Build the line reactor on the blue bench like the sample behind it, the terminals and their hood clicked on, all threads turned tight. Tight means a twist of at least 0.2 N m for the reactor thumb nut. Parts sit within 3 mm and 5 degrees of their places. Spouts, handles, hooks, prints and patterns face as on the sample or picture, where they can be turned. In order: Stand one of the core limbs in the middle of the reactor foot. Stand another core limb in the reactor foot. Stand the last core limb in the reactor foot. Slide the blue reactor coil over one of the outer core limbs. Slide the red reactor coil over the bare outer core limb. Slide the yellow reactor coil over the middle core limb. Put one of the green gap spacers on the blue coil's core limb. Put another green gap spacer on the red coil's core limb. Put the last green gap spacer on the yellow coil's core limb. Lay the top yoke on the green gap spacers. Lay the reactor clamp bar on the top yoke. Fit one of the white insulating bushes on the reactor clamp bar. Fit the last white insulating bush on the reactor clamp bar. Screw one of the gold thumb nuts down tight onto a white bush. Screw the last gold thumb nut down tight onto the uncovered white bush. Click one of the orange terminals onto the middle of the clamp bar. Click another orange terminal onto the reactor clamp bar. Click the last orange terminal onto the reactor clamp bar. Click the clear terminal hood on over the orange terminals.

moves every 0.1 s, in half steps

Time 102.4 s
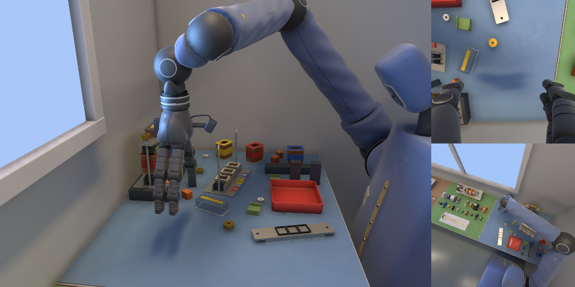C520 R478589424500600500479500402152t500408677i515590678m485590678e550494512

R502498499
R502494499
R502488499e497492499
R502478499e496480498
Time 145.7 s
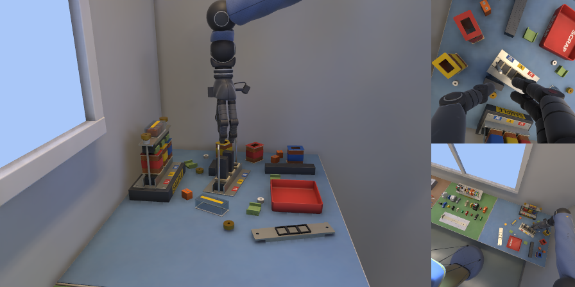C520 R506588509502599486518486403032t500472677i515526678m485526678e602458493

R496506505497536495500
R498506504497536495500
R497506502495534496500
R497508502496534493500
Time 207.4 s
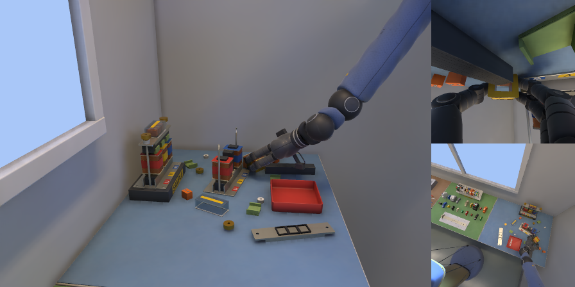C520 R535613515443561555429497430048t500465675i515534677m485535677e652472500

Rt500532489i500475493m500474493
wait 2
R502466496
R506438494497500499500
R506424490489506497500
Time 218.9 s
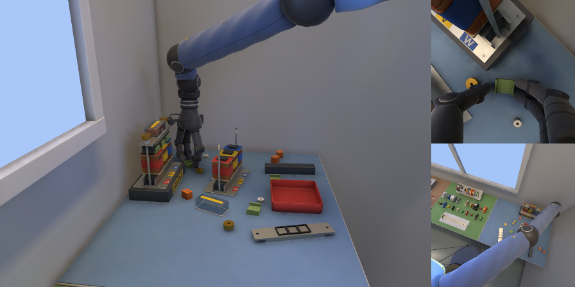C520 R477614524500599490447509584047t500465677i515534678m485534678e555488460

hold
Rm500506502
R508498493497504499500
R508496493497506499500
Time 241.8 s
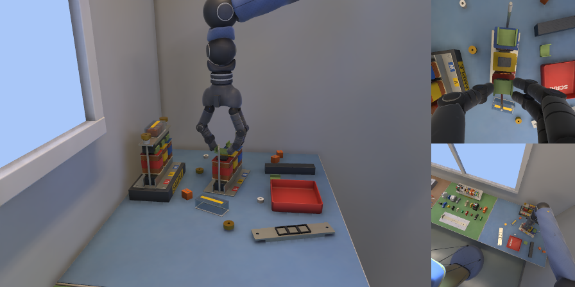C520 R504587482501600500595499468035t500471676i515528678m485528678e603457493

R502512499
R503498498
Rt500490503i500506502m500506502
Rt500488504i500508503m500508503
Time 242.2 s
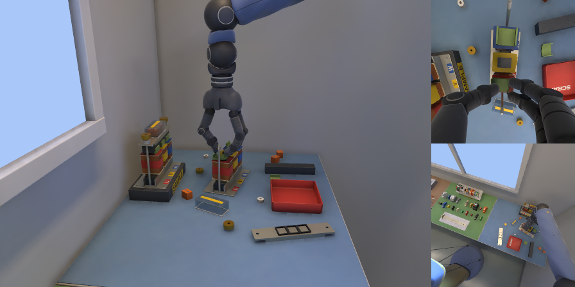C520 R504588482501600500594499467023t500478674i515523676m485523676e603458493

hold
hold
R502492496t500497500i500503500m500503500
R501488495t500489500i500511500m500511500
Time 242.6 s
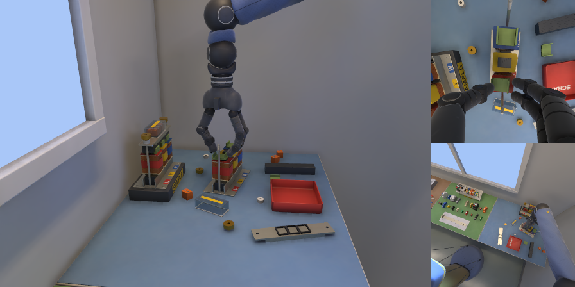C520 R504588482501600500594499467036t500470676i515528678m485528678e603458493

R501488495t500485500i500516500m500516500
R502490496m500513500
hold
hold
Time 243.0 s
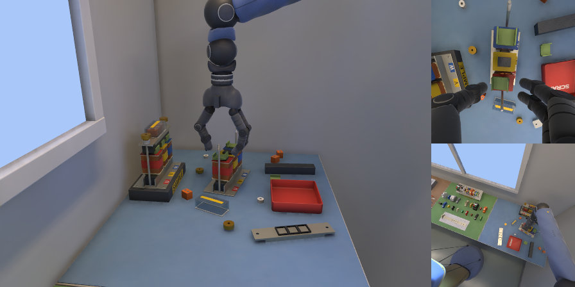C520 R504587481501600500594499467063t500457676i515543678m485542678e603457493

R501498497
R501500497
R502504496
R503506498
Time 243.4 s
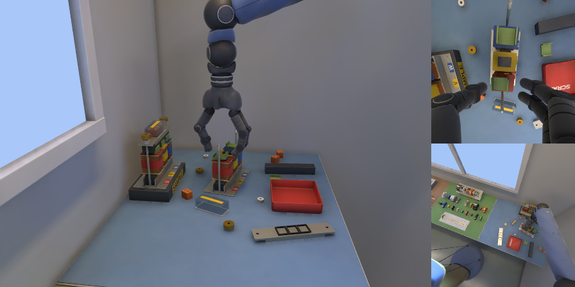C520 R504588481501600500594499467064t500456676i515543678m485543678e603458493

R502510499
R501514497
R502512496
R503508498
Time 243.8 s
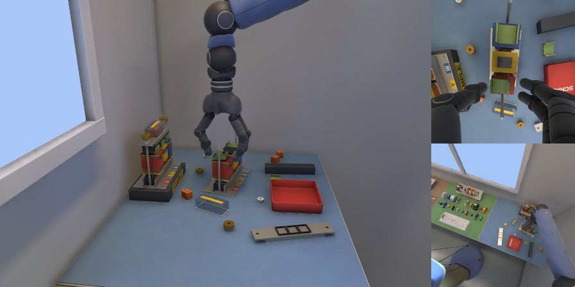C520 R504591481501600500594499467064t500456676i515543678m485543678e602459493

R502504499
hold
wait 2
Rt500508500i500492500m500492500
Rt500512500i500488500m500488500
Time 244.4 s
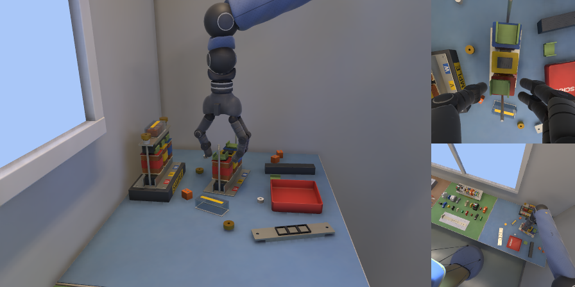C520 R504592481501600500594499467062t500458676i515542678m485541678e602459493

Ri500489500m500489500
Rt500508499i500494499m500494499
R502496496t500502500i500498500m500497500
Rt500508498i500493499m500493499
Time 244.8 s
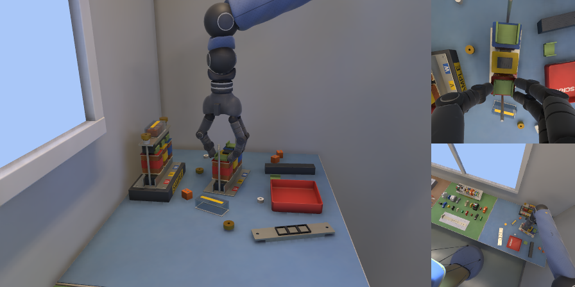C520 R504592481501600500594499467040t500469676i515531677m485531678e602459493

Rt500518495i500486497m500485497
Rt500520493i500484496m500484495
Rt500513496i500490497m500490497
Rt500506498i500495499m500495498
Rt500501500i500499500m500499500
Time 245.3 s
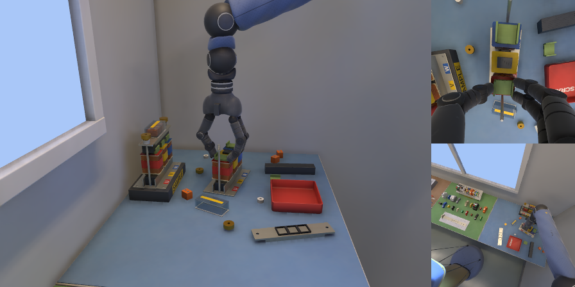C520 R504592481501600500594499467035t500471676i515529677m485529678e602459493

Rt500499500i500501500m500501500
R501498497
R501500497t500499500i500501500
Rt500502500i500499500m500498500
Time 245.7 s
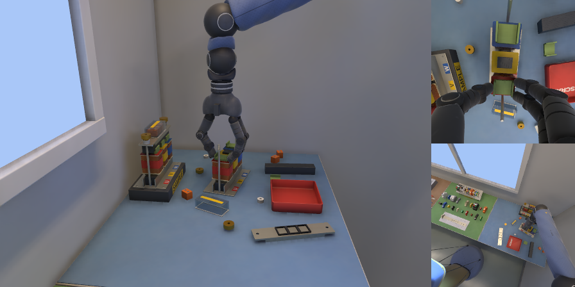C520 R504592481501600500594499467039t500469676i515531678m485530678e602460493

R503500498t500505499i500496499m500496499
Rt500507499i500495499m500494499
Rt500505499m500495499
Rt500503500i500497500m500497500
Rt500502500i500498500m500498500
Rt500501500i500499500m500499500
R501496497t500501500i500500499m500500499
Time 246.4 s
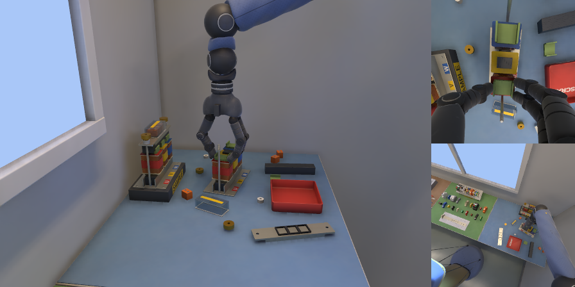C520 R504592481501600500594499467037t500470676i515530678m485529678e602460493

R501494497t500499500i500502500m500501500
R501492497t500497500i500503500m500503500
R502486496
R503478498i500501500
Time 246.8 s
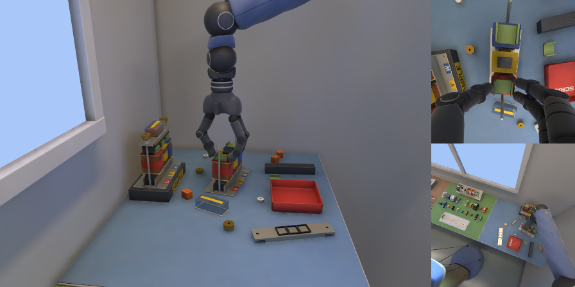C520 R504591481501600500594499467043t500467676i515532677m485532678e602459493

R512472500501498502500t500498500
R530470503501496506500i500501500m500501500
R554480510502494511500
R576496515501492513500
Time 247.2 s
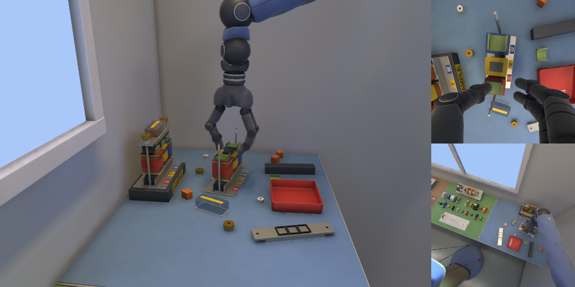C520 R510586483496600501595504469045t500466677i515533677m485533678e613458496

R586516519502490515500m500501500e613508526
R586534519503488517500e612512520
R582542517503488517500
R581544515503490517500
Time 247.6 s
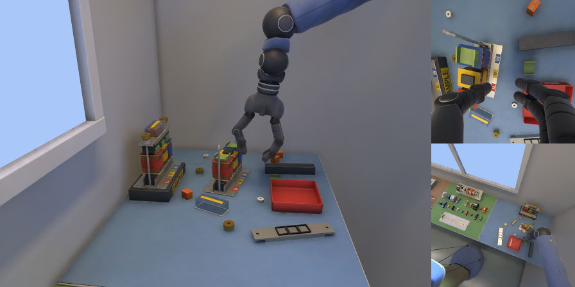C520 R531595488483598503596517479045t500465677i515533678m485533678e638460501

R581544515504490514500
R579544516504490514500
R568540513504492514500
R550536510502494511500
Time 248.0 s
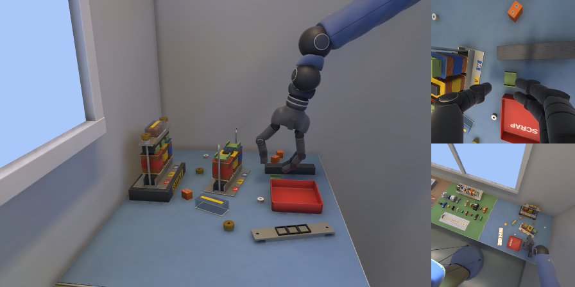C520 R546604491473596504595527486046t500465677i515533678m485533678e659463501

R528524504501496506500
R510510501
hold
hold
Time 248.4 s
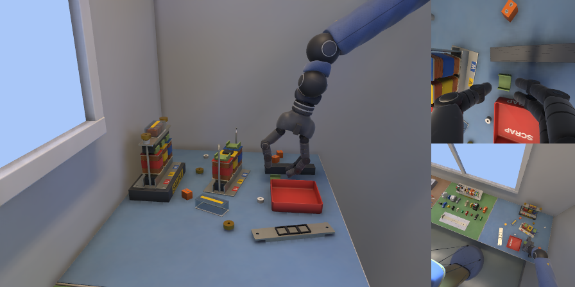C520 R548607492471596504595529487046t500465677i515533678m485533678e663463501

hold
R503506498t500505500i500496500m500496500
R505518497
R503522498t500505500m500496500
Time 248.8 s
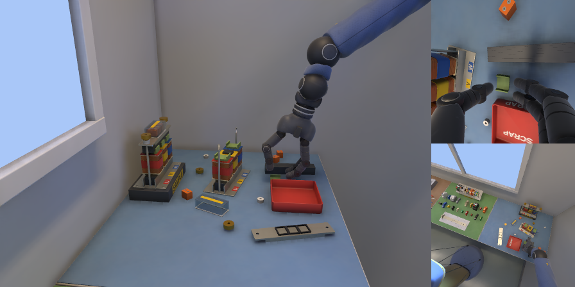C520 R549610492471596504595529487038t500470676i515530677m485530678e662463501

R499518498t500504500i500496500m500496500
R496510498m500496500
R493504497t500503499i500499500m500499500
R487500498t500511496i500493498m500492498
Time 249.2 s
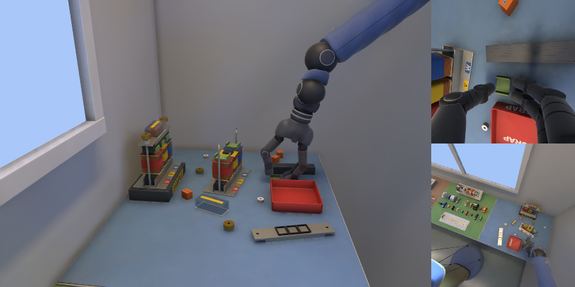C520 R547613492471596504595529487031t500474676i515527677m485527678e659464501

R479498501t500503499i500499500m500498500
R473496502t500508498i500493499m500493498
R469496502t500494502i500501501m500502501
R466496502t500494502
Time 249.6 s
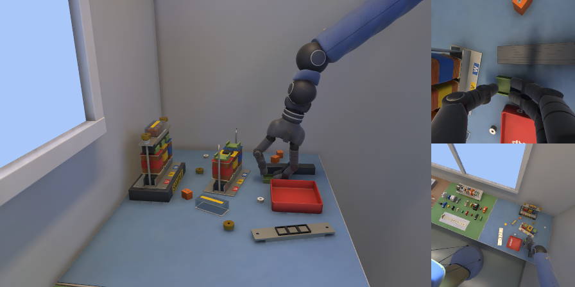C520 R541613493471596504595529487023t500477675i515523677m485523677e654465501

R466496502i500503501e459496501
R470496501i500502501e465498500
R476494503e474502499
R486496499
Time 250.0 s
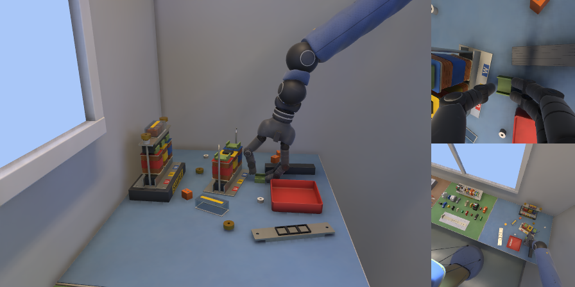C520 R534613494471596504595529487030t500473676i515526678m485525678e647465501

R492494498
R501492497
R505484497
R505472497
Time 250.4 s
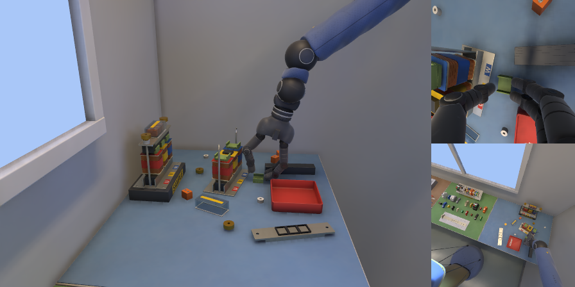C520 R534611494471596504595529487030t500473676i515526678m485525678e647464501

R503466498
R502476499
R499490498
hold
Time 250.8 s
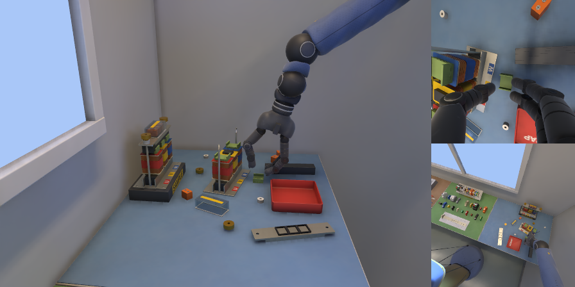C520 R534607494471596504595529487030t500473676i515526678m485525678e649464501

hold
R501496497497510499500t500495500i500504500m500505500
R501494497493520497500t500488500i500512500m500513500
R501494497491528496500
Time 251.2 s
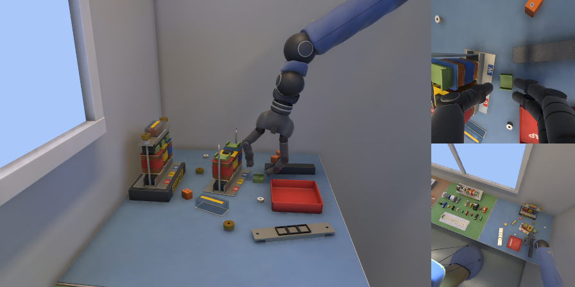C520 R534607494473596504593527476045t500466676i515532678m485533678e648464501

R501496497490534494500m500508500
R499496498490536494500
R499494498490536494500
R502496499491534493500
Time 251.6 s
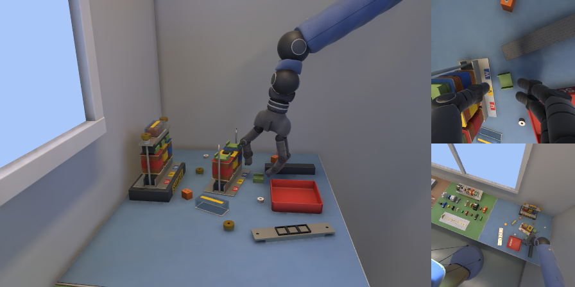C520 R533607494477597503585522453054t500461676i515537678m485537678e645464501

R502496499491534493500
R499496498491536493500e471498498
R498496497493536492500
R499496498494536494500
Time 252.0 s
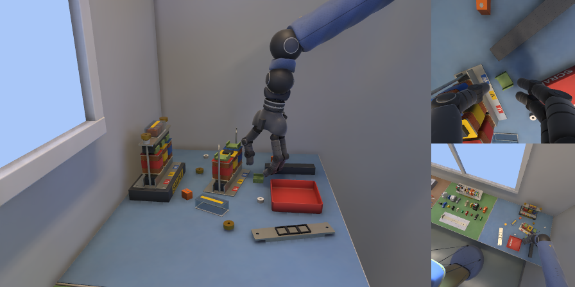C520 R533607494483599502568513428054t500461676i515538678m485537678e641464501

R499498498494536494500
R501498497493536492500
R498496497494536494500
R499498498496536493500
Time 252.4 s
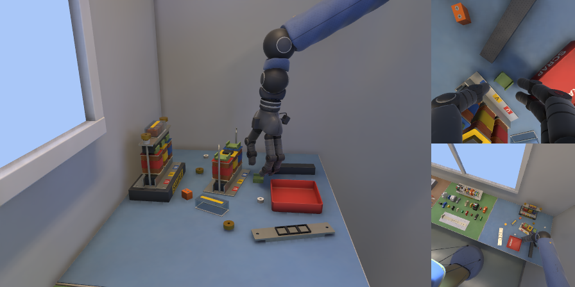C520 R533607494488599502545507411054t500461676i515538678m485537678e637465500

R502498499496536493500
R501498497496536493500
R498498497496536493500
R499498498498536492500e472500496
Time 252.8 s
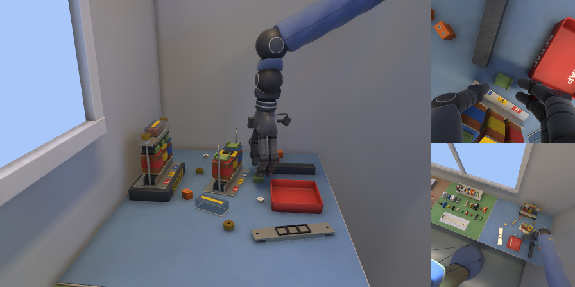C520 R533607494493600501522502403054t500461676i515538678m485537678e632466500

R500498500498536492500
R499500498499534494500
R501504497499534494500
R499506498499530494500
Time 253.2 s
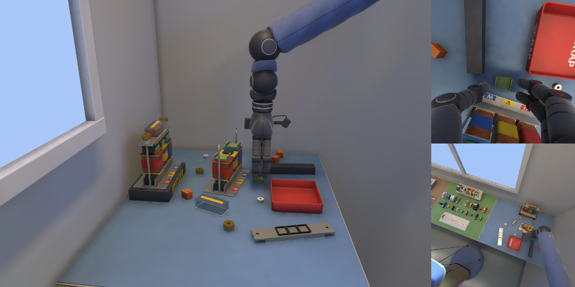C520 R533609494499600500495500400054t500461676i515538678m485537678e628466499

R499506498500522496500
hold
R503498498500502500500
hold
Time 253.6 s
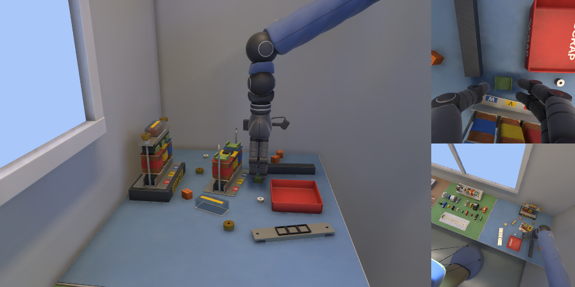C520 R532610494500600500485500401054t500461676i515538678m485537678e626467499

hold
R501506497
R501514497
R501518497
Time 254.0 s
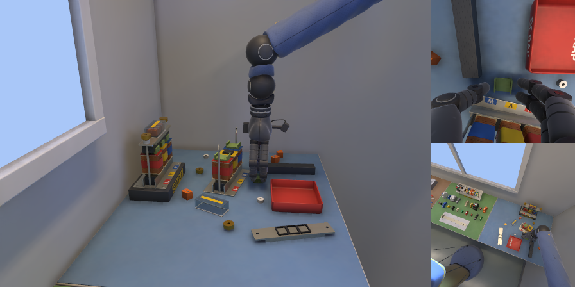C520 R532612494501600500485500401054t500461676i515538678m485537678e625468499

R501514497
R501508497
R502504499
hold
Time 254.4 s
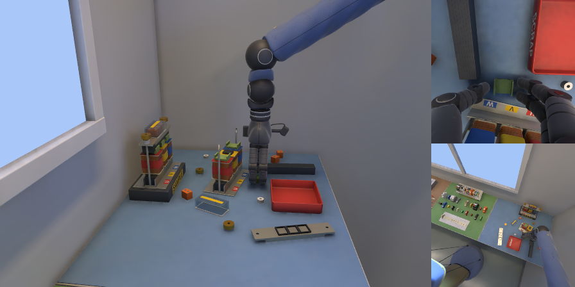C520 R532615494501600500485500401054t500461676i515538678m485537678e624469498

R502498496
hold
hold
Rt500504500i500496500m500496500
Rt500510500i500495500m500490500
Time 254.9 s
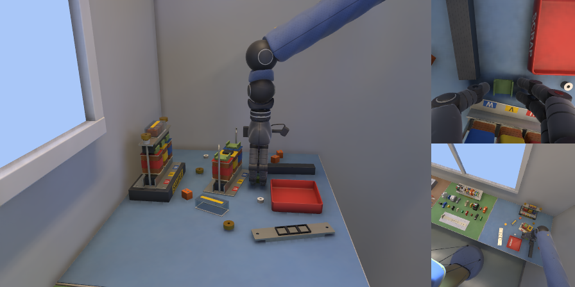C520 R532615494500600500485500401053t500462676i515537678m485537678e624469498

Rt500504500i500495500m500495500
Rt500504500i500495500m500495500
Rt500503500i500495500m500497500
Rt500502500i500498500m500498500
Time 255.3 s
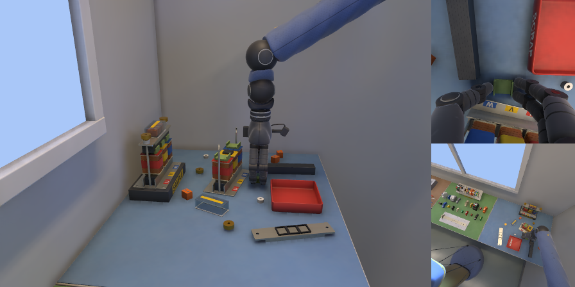C520 R532615494500600500485500401039t500469676i515531678m485530678e624469498

Rt500513496i500491497m500490497
Rt500524491i500482494m500482494
Rt500526489i500480493m500479493
Rt500524491i500481494m500480494
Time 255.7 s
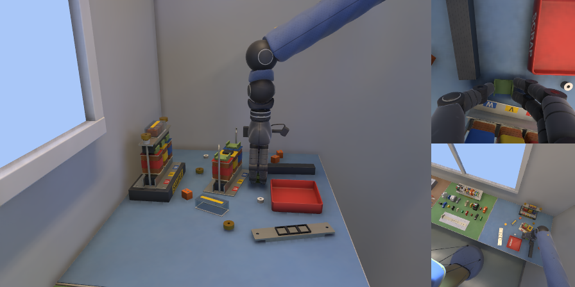C520 R532615494500600500485500401034t500472675i515529677m485528677e624469498

Rt500522492m500481494
Rt500521493i500482495m500481495
Ri500483495m500482495
R501492497t500520493
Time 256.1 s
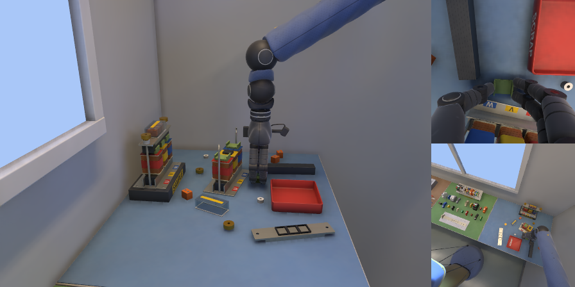C520 R532615494500600500485500401034t500472676i515528677m485528678e624469498

R496472498500492500500t500520493i500485496m500484495
R492448498500484500500t500519494e498480501
R487436498502474499500t500518494i500486496m500485495e496474500
R482434497502468499500e490480499
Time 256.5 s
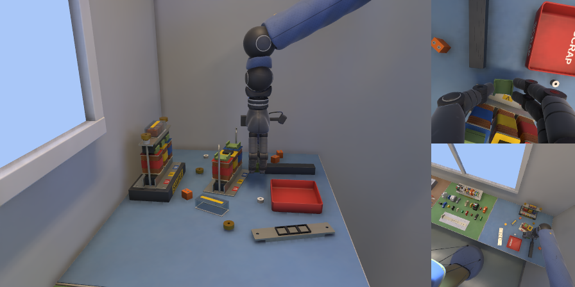C520 R530605494500600500500500400034t500471676i515528677m485528677e625465499

R479434496500466500500t500517495m500486496e493482500
R480434498500464500500i500487497e488482500
R482440497499464498500e489482497
R479442496500464500500t500516495i500488497
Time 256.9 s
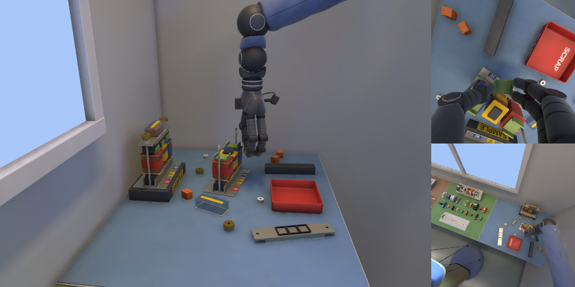C520 R525593494500600500524500403035t500471676i515529678m485528678e624461499

R479454496502466499500m500487497
R481468495502466499500t500514496i500489497m500488497
R480480498500464500500
R480486498500464500500t500513496i500490497m500489497
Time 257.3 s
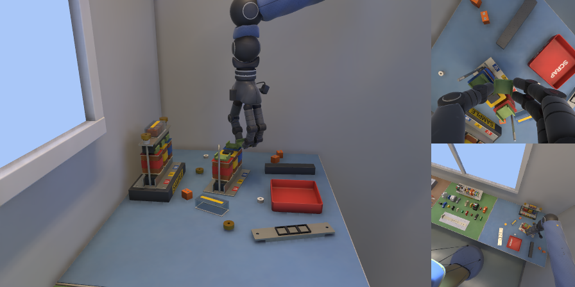C520 R520585494500600500553500415035t500471676i515529678m485528678e621458498

R479490496500466500500
R479494496500466500500t500512496i500491497m500490497
R482496497502464499500
R482498497502464499500i500491498
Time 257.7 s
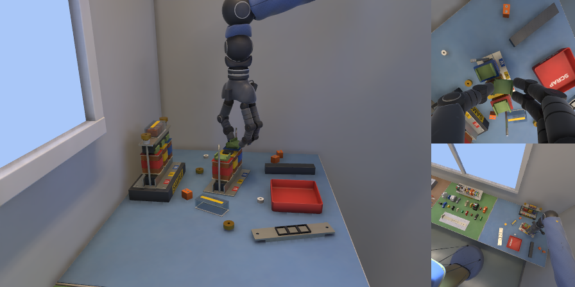C520 R515585494501600500574499433035t500471676i515529677m485528678e616457497

R479498496501466502500
R479500496501466502500t500513496i500490498m500489497e473494493
R482504497500466500500e467492492
R482506497500466500500
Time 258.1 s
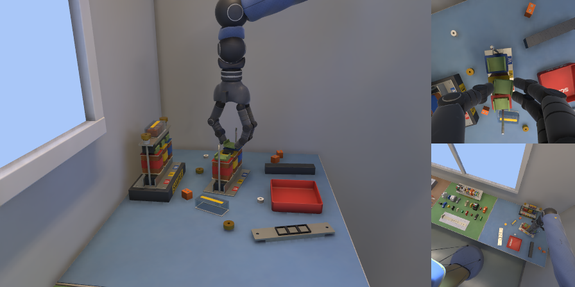C520 R510586494501600500589499454035t500471676i515529678m485528678e610456496

R485508498500472500500
R489508497501480502500
R496502498501490502500
Rt500512496i500491497m500490497
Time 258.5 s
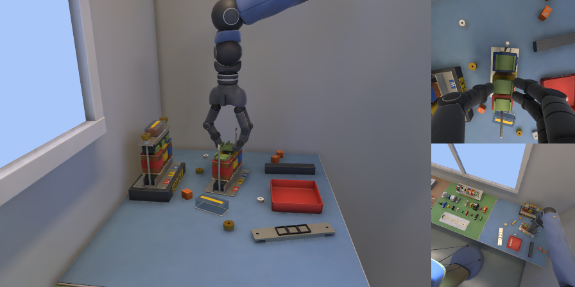C520 R508588494500600500594500466035t500471676i515529678m485528678e608456495

hold
R502496496500500500500t500511497
R501498497t500512497
R501502497t500513496i500490498m500489497
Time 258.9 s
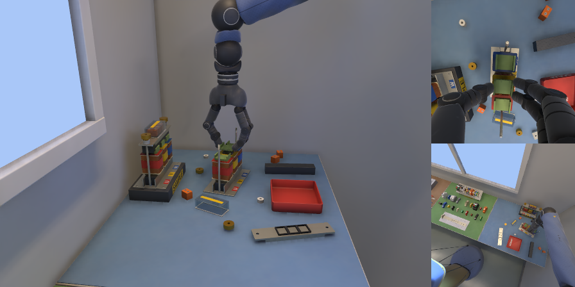C520 R508588494500600500594500466035t500471676i515529678m485528678e607456495

R502508496500498500500
R502510496i500491498
R502508496t500512496
R502504496m500490497
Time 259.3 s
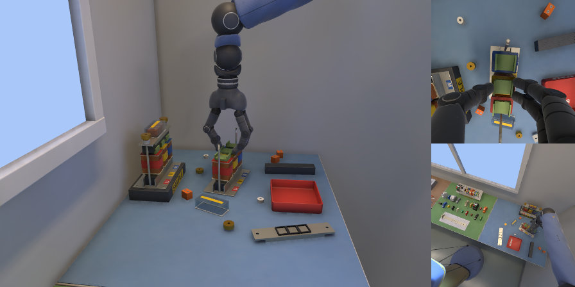C520 R508591494500600500594500467035t500471676i515529678m485528678e607457495

R501502497i500492498
Rt500511497
hold
Rt500512496i500491497
hold
Rt500509497i500493498m500492498
R503496498t500503500i500498500m500497500
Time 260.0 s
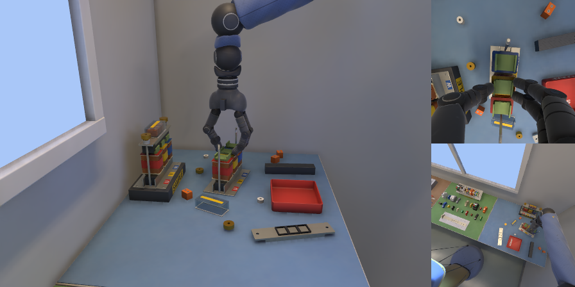C520 R508591494500600500594500467035t500471676i515529678m485528678e606458494

R503494498t500499500i500501500m500501500
R501492497t500498500i500502500m500502500
R501490497t500497500i500503500m500503500
R501482497t500496500i500504500m500504500
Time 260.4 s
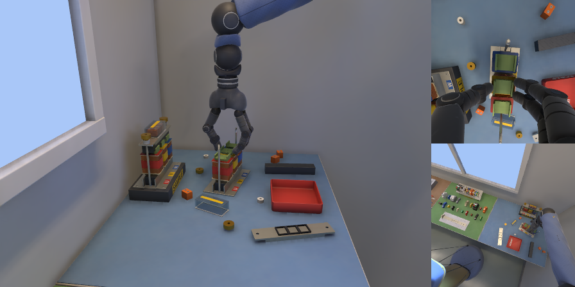C520 R508591494500600500594500467040t500468676i515531678m485530678e607457495

R505476497500502500500
R517474501500510500500
R529476506500520500500t500499500
R541482510500528500500t500499500m500501500
